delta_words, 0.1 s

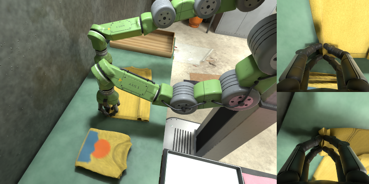R -147 635 671, 7 100 0, 90 -6 44, 0, tips 19 -7 148, 18 8 148, -18 6 148, -18 -10 148. L -97 635 416, 0 100 0, 99 0 -10, 1, tips 18 8 148, 18 -9 148, -18 -7 148, -18 8 147. Base. Camera 1455, 5 76 65, 100 -7 0

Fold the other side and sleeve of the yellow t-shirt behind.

R right 1 down 1 tipaway 0t500513494i500482491m500480490r500517492 L right 0 close 1t500486494i500520491m500519491r500482492 B500500500
